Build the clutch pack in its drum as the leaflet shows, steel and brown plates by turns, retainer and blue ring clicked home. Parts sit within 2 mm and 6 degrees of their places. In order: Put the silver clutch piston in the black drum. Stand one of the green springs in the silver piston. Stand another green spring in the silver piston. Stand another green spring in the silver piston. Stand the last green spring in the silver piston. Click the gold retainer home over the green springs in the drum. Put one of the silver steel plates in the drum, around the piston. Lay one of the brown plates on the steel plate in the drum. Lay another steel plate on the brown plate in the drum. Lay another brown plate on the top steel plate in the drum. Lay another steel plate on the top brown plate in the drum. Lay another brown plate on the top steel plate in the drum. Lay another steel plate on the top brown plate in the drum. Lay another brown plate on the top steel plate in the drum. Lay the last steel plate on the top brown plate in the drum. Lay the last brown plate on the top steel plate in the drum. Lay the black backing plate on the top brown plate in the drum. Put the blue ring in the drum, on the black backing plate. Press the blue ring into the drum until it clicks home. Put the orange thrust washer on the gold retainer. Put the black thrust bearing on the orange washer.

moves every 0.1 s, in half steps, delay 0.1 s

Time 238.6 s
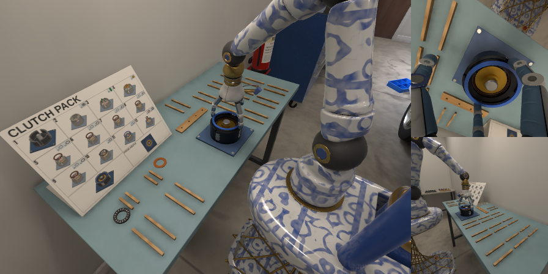C544 R525629416505600505442507419134t500412643i560531650m438530650e564514367

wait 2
R498502500
R498504502
R500504502
R500504500
hold
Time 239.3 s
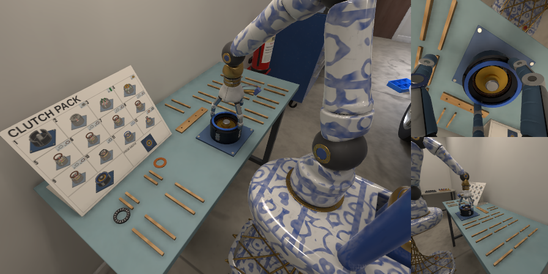C544 R525630416505600505442507419134t500412643i560531650m438530650e564515367

hold
hold
Ri492499501m508498501
Ri500500501m500500501
Rt500499500i501500500m499501500
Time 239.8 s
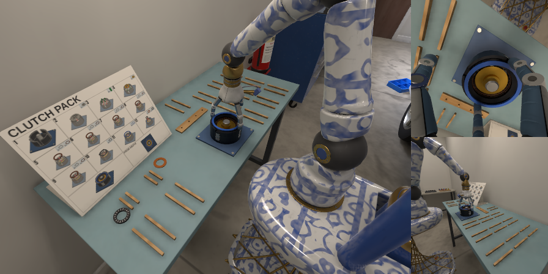C544 R525630416505600505442507419135t500412643i561532650m437530649e564515367

Rt500498500i501501501m499501501
Rt500497499i501501500m499501500
Rt500497499i502502500m498501500
Rt500497498i507505498m494505498
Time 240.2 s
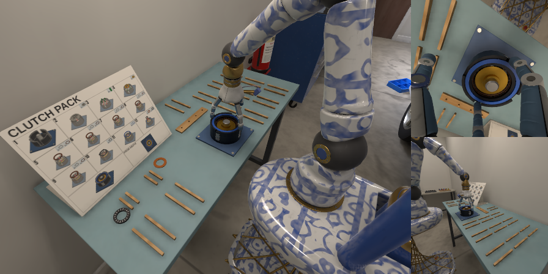C544 R525630416505600505442507419139t500409642i563532650m435532650e564515367

Rt500499500i507506498
Rt500503502i506506498m496506498
Rt500508504i503505498m498505498
Rt500509504i502504498m499505498
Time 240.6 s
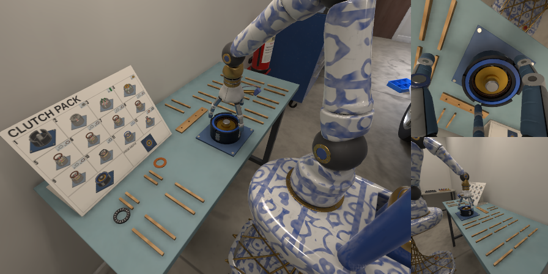C544 R525630416505600505442507419142t500411644i570538648m430538648e564515367

Rt500507503m499503499
hold
hold
hold
R500494500t500502500i498499500m502499500
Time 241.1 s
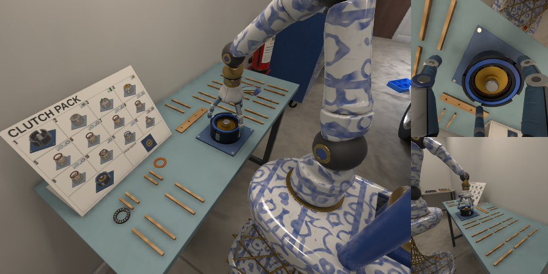C544 R525630416505600505442507419142t500418647i571541646m429541647e564515367

R500490500t500508500i493496500m507496500
R498488496t500512500i489494500m510494500
R495490492498500502500t500511500i490494500m510494500
R491494489496500504500t500508500i490495500m509495500
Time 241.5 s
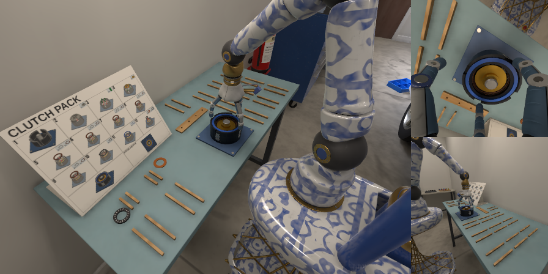C544 R524628415504600505442506419124t500430647i560535647m439535647e564514366

R489498485494500505500t500506500i490494500m509495500
R486500481494500505500t500505500i490494500m509495500
R486500481494500505500t500505500i490494500m509495500
R489500485t500507500i496498500m503498500
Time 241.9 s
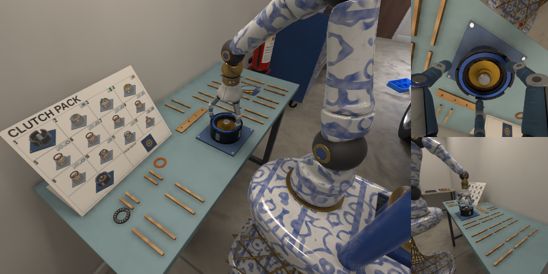C544 R521627412501600501442501419103t500437647i549528647m449529647e564514365

R491500491t500508500i496498500m504498500
R495500494498500500500t500508500m504498500
Rt500501500i493496500m507496500
Rt500515499i475486496m525486496
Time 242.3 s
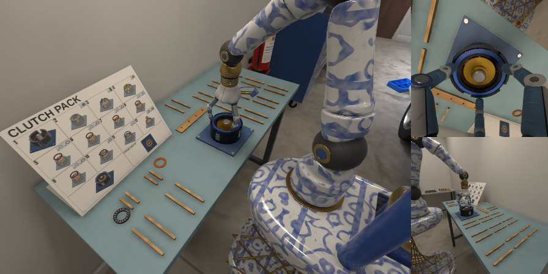C544 R520628410500600500442500419090t500445647i545526647m454526647e564514365

Rt500501500i501500500m500500499
Rt500501499m495503500
Rt500495500m488507501
hold
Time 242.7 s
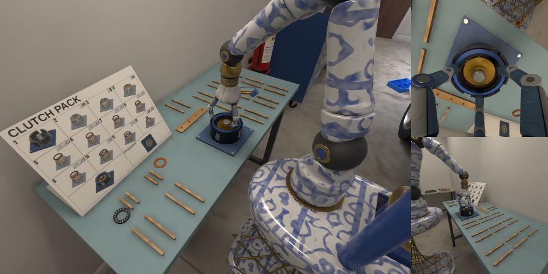C544 R520628410500600500442500419085t500448647i543525647m457525647e564514365

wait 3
R500500500
R500504500
R500510498
R500514498
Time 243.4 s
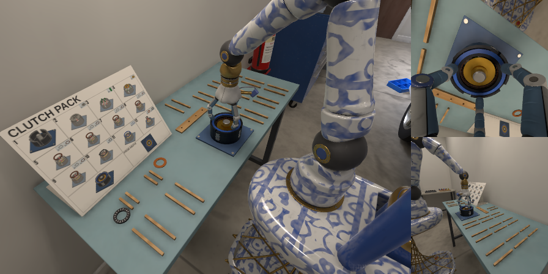C544 R520628410500600500442500419089t500447647i545526647m455526646e564514366

R500516500
R502516500
R502516500
R502520500
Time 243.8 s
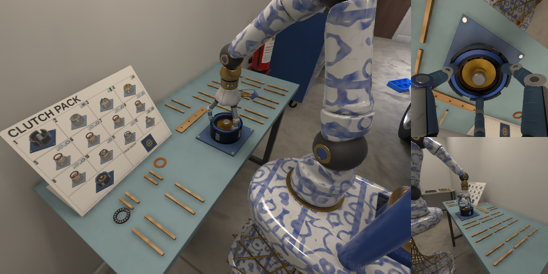C544 R520630410500600500442500419089t500447647i546526646m455526646e563515367

R502522500
R502518500
R502510500i499500501
R502500500m499499501
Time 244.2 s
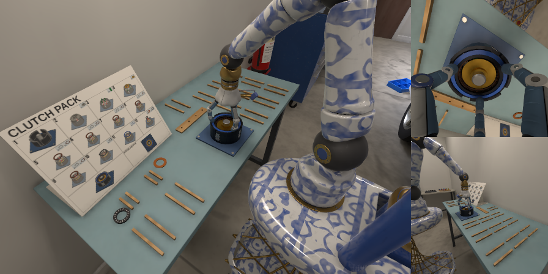C544 R520630410500600500442500419089t500448647i546526646m455527646e563515367

R502488500
R500480500
R500484500
Rm501500500
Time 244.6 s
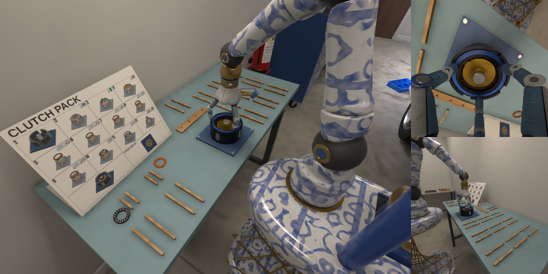C544 R520628410500600500442500419089t500447647i545526647m454526647e564514365

R500498500
hold
R496498498t500502500i498498500m502499500
R481488490t500508500i493495500m507496500
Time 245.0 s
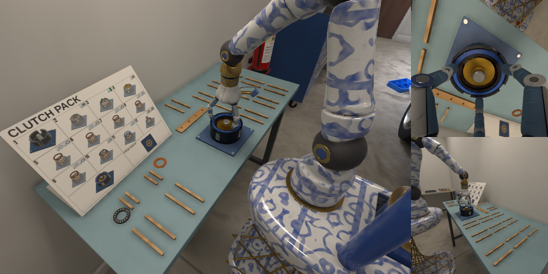C544 R520627410500600500442500419088t500448647i545526647m455526647e564514365

R462478477t500512496i490494495m510494496
R437478463t500512493i490494492m510494493
R418486453t500511490m509495492
R407492448t500505494i496498494m505498494
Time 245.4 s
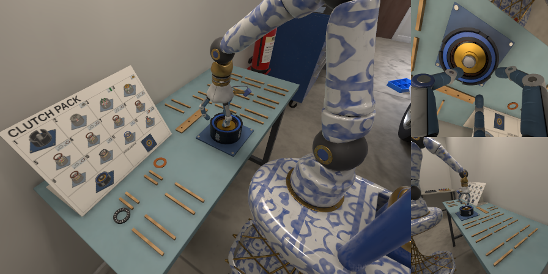C544 R508623403501600500442500419060t500462640i533519640m467519641e561514364

R407498446t500504495i496498495m504498494
R405504444t500501498
R405508444500498502500
R407512446t500502501i496498499m503498499
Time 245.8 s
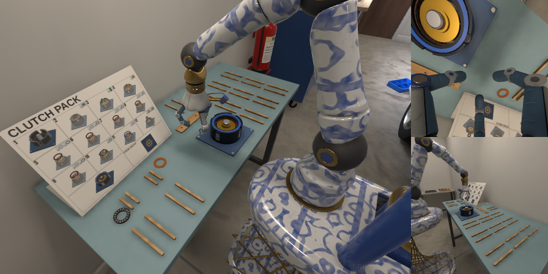C544 R488624391501600500442501419052t500465636i529517635m471517635e550518365

R409518446t500508499i488493494m512493494e443530515
R409526448t500500499i501500500m499500500
R411534450i504502501m497502501
R419544451
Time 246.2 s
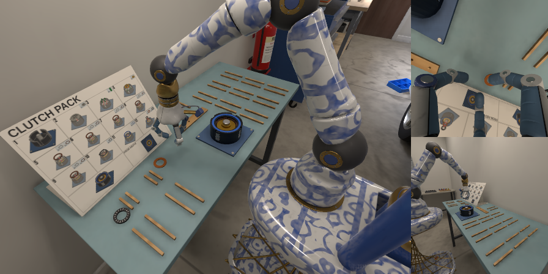C544 R468629380501600500442501418046t500468635i526515634m474515634e537525367

R430554458
R454556474
R477550488
R492528497
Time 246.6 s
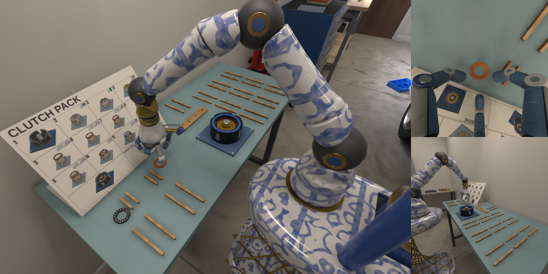C544 R458640374501600500442501418052t500466635i529517635m471517635e525534368

R498510500
hold
hold
hold
R502510500
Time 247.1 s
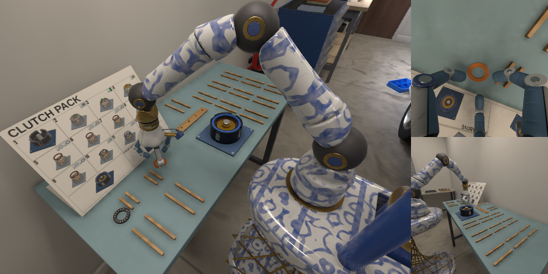C544 R457641374500600500442500418052t500466635i529517635m471517635e525535368

R504522502498498500500
R504532504
R504536504
R504530502
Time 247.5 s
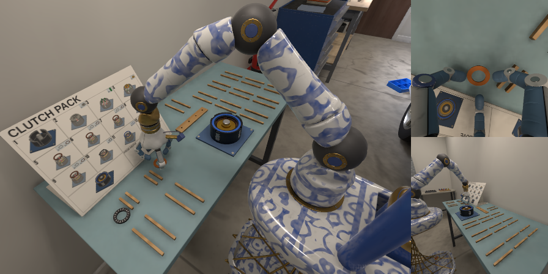C544 R458647374500600499443499418052t500466635i529517635m471517635e523537369

R502520500
R500510500
R500508500
Rm499500501
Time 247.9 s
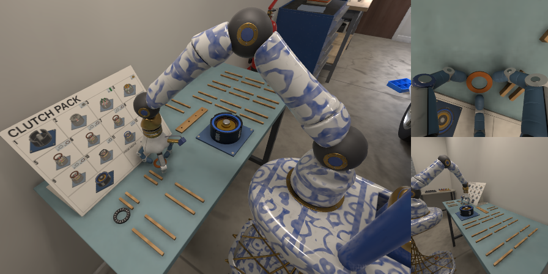C544 R458649374500600500443499418051t500466634i529517634m471517634e522538369

hold
Rt500501500
Rt500500501
Ri500500501m499501501
hold
Rt500503499i497499499m502499499
Rt500509499i492496499m507496499
Rt500512499i489494499m510494499
Rm509495499
Rt500496501i498499499m501499499
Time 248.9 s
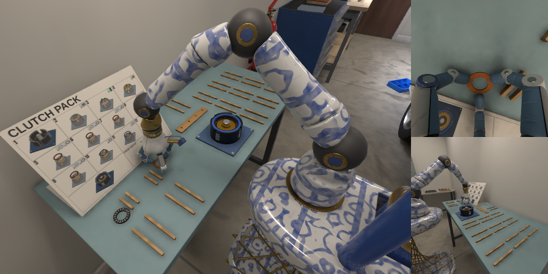C544 R458650374500600500443499418040t500473634i524515634m475515634e522538369

Rt500498498i496497496m504497496
Ri495497496m505497496
R502502500
R502496500i496498498m504499498
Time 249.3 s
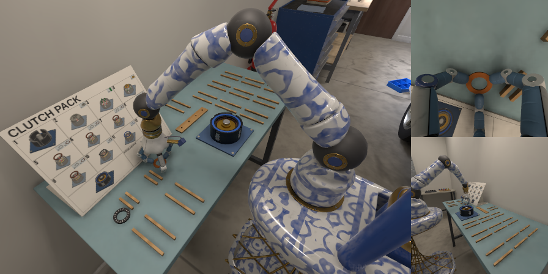C544 R458650374500600499443499418041t500470632i524513632m476513632e522538369

R500490500t500501500i496499499
R502482502t500502500i496498499m503498499
R513466507
R527450516t500503499
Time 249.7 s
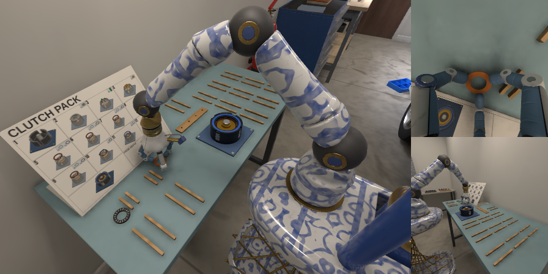C544 R459646375500600500443500418040t500470633i523513632m477513632e525536369

R553444531
R574446544i497498498
R587450551m503497498
R591456552
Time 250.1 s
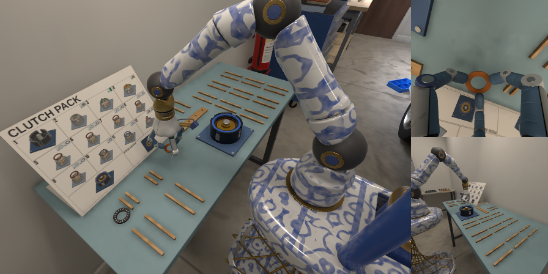C544 R473635383499600500443499418040t500470633i523513632m477513632e538525370

R593464554
R595468556m502497499
R597470556
R599474555
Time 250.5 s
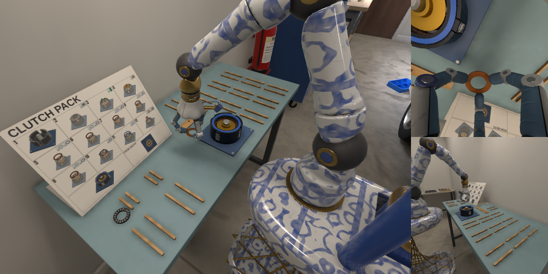C544 R493628394499600500443499418040t500470633i523513632m476513632e554517368

R597480556i498497499
R595484558
R589492552502500498500
R576502543
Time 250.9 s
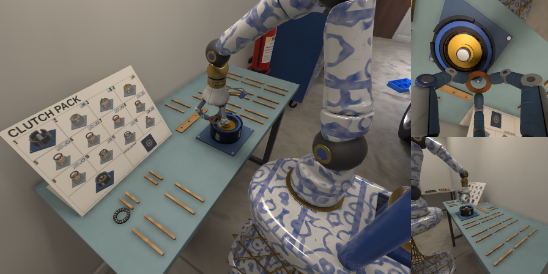C544 R513625406499600500443499418040t500470633i524512632m476512632e564514365

R549518528
R523530512
R506524503
hold
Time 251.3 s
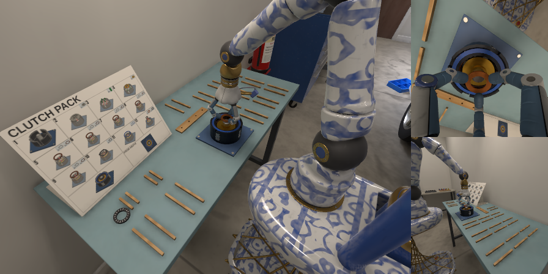C544 R520629410500600500443500418040t500470633i524512632m476512632e565514367

R500500500
hold
hold
Rt500504497m501498499
hold
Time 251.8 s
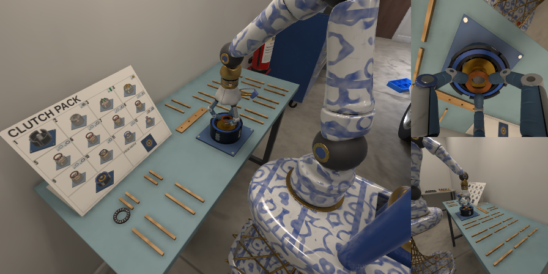C544 R520629410500600500443500418040t500470633i524512632m476512632e565514367

hold
R500502500
R500504500
R500508500
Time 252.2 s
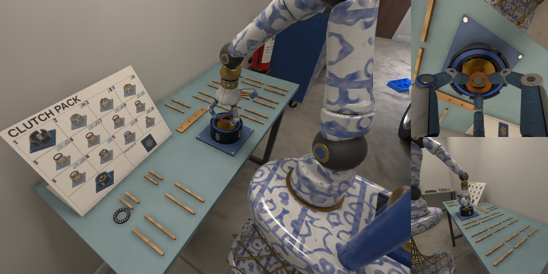C544 R520630410500600500443500418040t500471632i524512633m475512632e565514367

R502510500
R502516500t500501500i498498498m502500499
R500518500
R498516500
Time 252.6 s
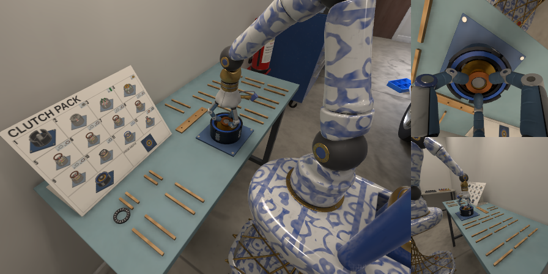C544 R520633410500600500443500418040t500471632i524512632m475512632e564515369

R500512500
Rm502499499
R500502500t500502499i497498499m503498499
Rt500503499
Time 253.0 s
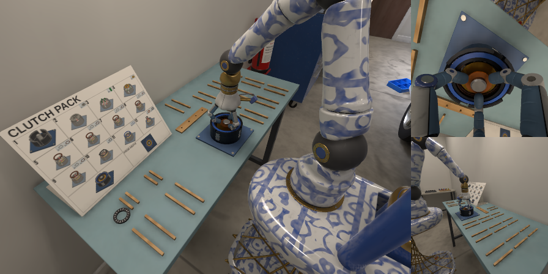C544 R520634410500600500443500418040t500470632i524512632m476512632e563516370

Rt500505497i494497498m506496498
Rt500504498i496497499m504497499
R500500500t500501499i499499499m501499499
R500502500t500499500i501500499m500500499
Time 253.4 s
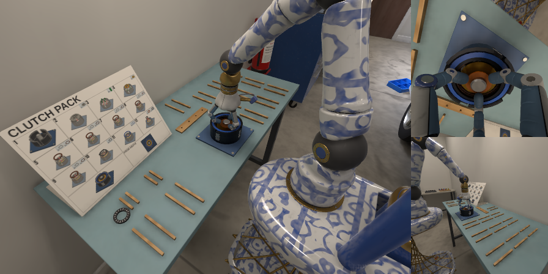C544 R520634410500600500443500418040t500471632i524512633m476512633e563516370

R500500500t500498500i502501499m499501499
R500498500t500497500m498501500
R500494500t500496501i504503501m496503501
R498486498t500497503i504504503m496503503
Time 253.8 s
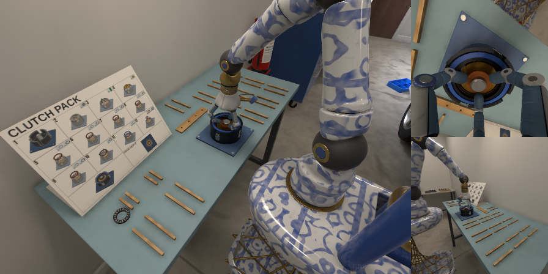C544 R520634410500600500443500418045t500468632i526513632m474513632e563516370

R491470491500504500500m497503503
R480456480500508500500t500500501m498502502
R458456458500512500500
R438462437498518500500i500501500
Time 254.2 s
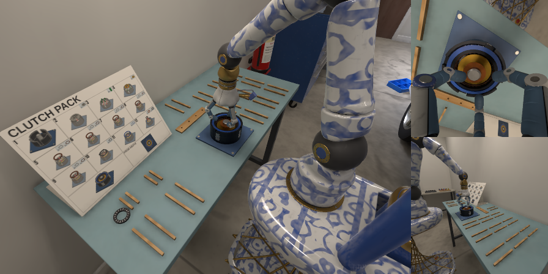C544 R516626405500600501439501421051t500466634i529516635m471516635e564513364

R427472424498520500500m500501500
R425480422498520500500
R423488420498520500500
R423494420498520500500
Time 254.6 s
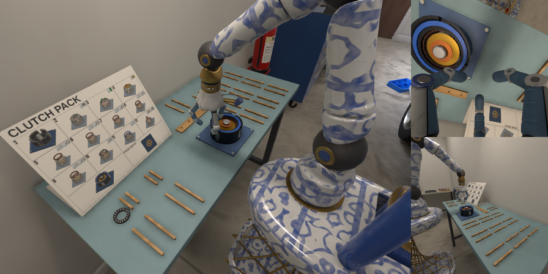C544 R500622389500600500427500431051t500466634i529517635m471517635e559513359

R421496421500520500500
R423500420500522500500
R423502420498522502500
R423506420498520502500
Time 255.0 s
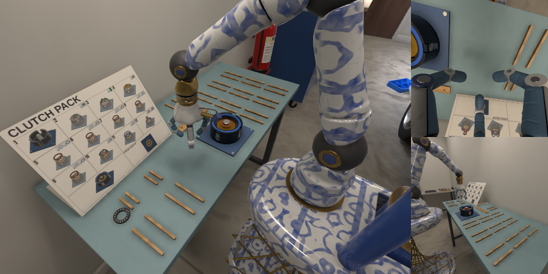C544 R483622372501600500418501443051t500466634i529517635m471517635e550516358

R423508420498520502500
R423510420500520502500
R425512422500520502500
R425514422500520502500
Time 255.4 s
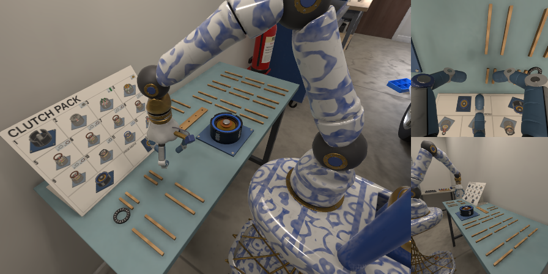C544 R467624355501600501410501456051t500466634i529517635m471517635e537521356

R423518422498520502500
R425522422498520500500
R425528424500520502500
R427534426500520502500
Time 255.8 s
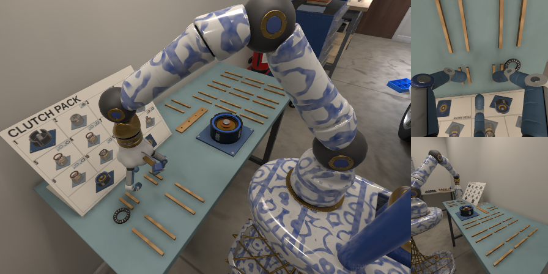C544 R451628338501600500404501470051t500466634i529517635m471517635e522531350

R432542430500522502500
R438548437500520502500
R458550458500516502500
R476546476498510504500
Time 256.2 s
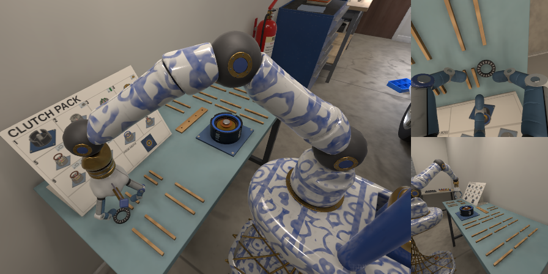C544 R438638325501600501401502484051t500466634i529517635m471517635e510543342

R489528493498506504500
R498510498
hold
hold
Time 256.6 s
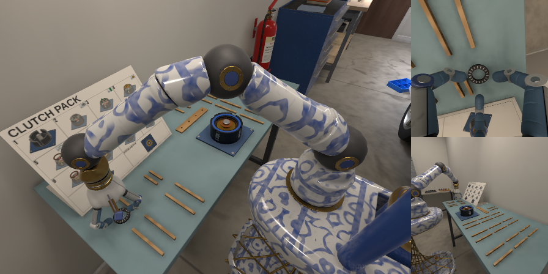C544 R437642324500600500401500487051t500466634i529517635m471517635e508545341

hold
R500508500
R502520500
R502532500
R502536500500498500500
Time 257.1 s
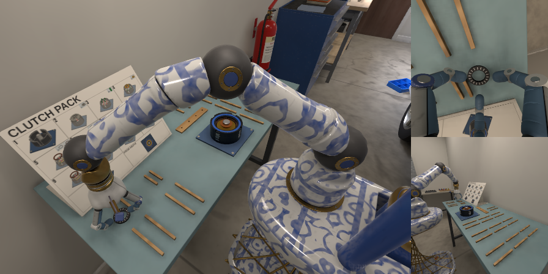C544 R437644324500600500401500487051t500466634i529517635m471517635e508547341

R502532500
R502520500
R502510502
Rt500500501
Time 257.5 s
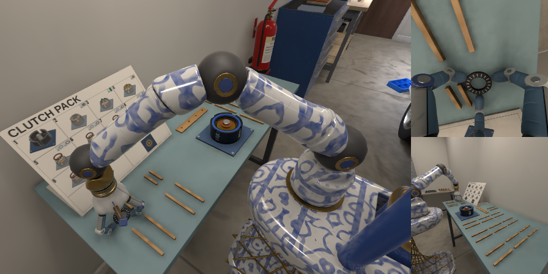C544 R437649324499600500401499486051t500467634i529517634m471517634e506548341

Rt500499501i500500501
Rm499500501
hold
Rt500499501
Rt500499502
Ri501499502
Rt500502499i498498499m502498499
Rt500508498i493495498m507495498
Rt500512498i490494498m510493498
Ri491495499m510494499
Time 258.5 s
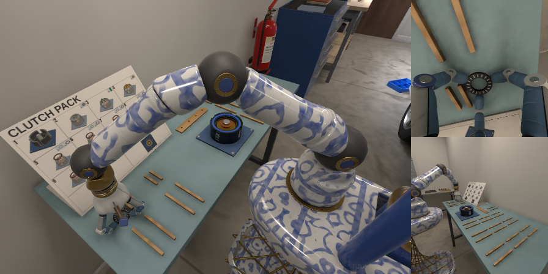C544 R437650324500600500401500486041t500472633i525514633m475514633e506548341

R500504500t500496501i499499499m501499499
Rt500498499i496497497m504497497
hold
R502502500i496498498
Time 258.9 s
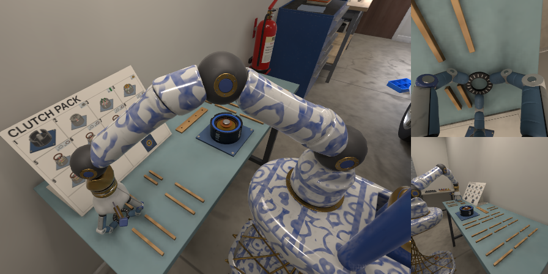C544 R437650324500600500401500486041t500470633i524513632m475514632e506549341

R502498500
R502490500i497499499m504499499
R502482502
R505462506t500505498i495497499m506497499
